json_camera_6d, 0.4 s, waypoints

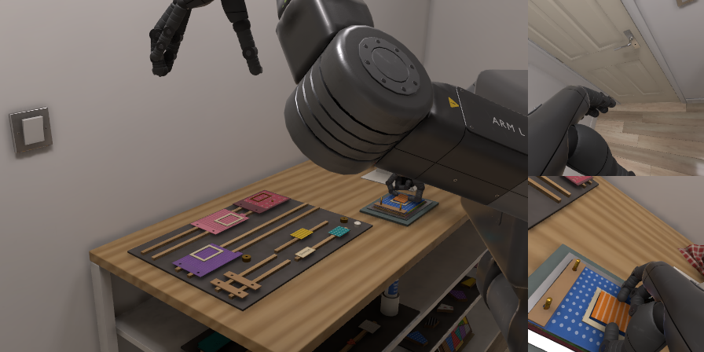R 402 69 1602, -13 95 29, -76 -28 58, 18, tips 17 24 107, 17 69 108, 6 44 65, -10 42 57, -22 41 52. L -70 -143 710, 0 94 35, 100 3 -8, 96, tips 15 12 123, 21 -106 124, 4 -106 125, -13 -107 122, -28 -104 102. Base. Camera 646, 0 -94 -35
{"right": {"position": [0.402, 0.069, 1.602], "rotation": [-0.634, 0.144, -0.759, -0.762, -0.284, 0.583], "gripper": 0.018, "thumb": [0.017, 0.024, 0.107], "index": [0.017, 0.069, 0.108], "middle": [0.006, 0.044, 0.065], "ring": [-0.010, 0.042, 0.057], "little": [-0.022, 0.041, 0.052]}, "left": {"position": [-0.070, -0.143, 0.710], "rotation": [0.090, -0.348, 0.933, 0.996, 0.034, -0.084], "gripper": 0.096, "thumb": [0.015, 0.012, 0.123], "index": [0.021, -0.106, 0.124], "middle": [0.004, -0.106, 0.125], "ring": [-0.013, -0.107, 0.122], "little": [-0.028, -0.104, 0.102]}, "base": [0.000, 0.000, 0.000]}

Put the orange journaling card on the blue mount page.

{"right": {"position": [0.402, 0.069, 1.601], "rotation": [-0.632, 0.144, -0.761, -0.763, -0.285, 0.580], "gripper": 0.022, "thumb": [0.017, 0.021, 0.107], "index": [0.017, 0.072, 0.108], "middle": [0.006, 0.044, 0.065], "ring": [-0.010, 0.041, 0.058], "little": [-0.021, 0.040, 0.053]}, "left": {"position": [-0.070, -0.143, 0.710], "rotation": [0.090, -0.347, 0.933, 0.996, 0.034, -0.084], "gripper": 0.096, "thumb": [0.015, 0.012, 0.123], "index": [0.021, -0.106, 0.124], "middle": [0.004, -0.106, 0.125], "ring": [-0.013, -0.107, 0.122], "little": [-0.028, -0.104, 0.102]}, "base": [0.000, 0.000, 0.000]}
